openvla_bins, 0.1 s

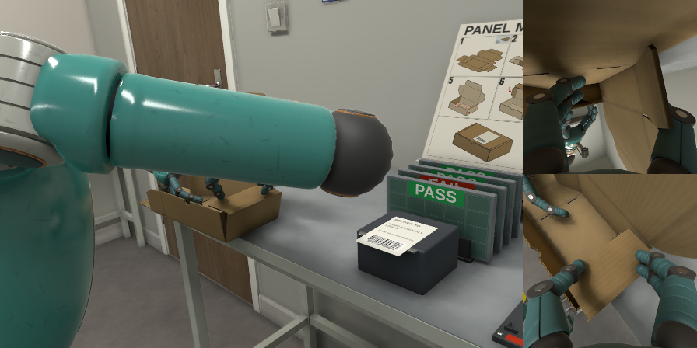R -42 32 902, 6 57 82, 98 -20 7, 72, tips 0 -45 146, 12 43 146, -12 46 146. L -137 43 1079, 86 46 -20, 44 -51 74, 77, tips 0 50 146, 12 -42 147, -12 -47 147. Base. Camera 1192, -9 -95 -31

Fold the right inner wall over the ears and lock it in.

128 128 128 127 124 126 141 128 128 128 128 128 128 128 128 128 128 128 128 128 128 128 158 128 128 128 128 127 128 128 128 128 128 128 128
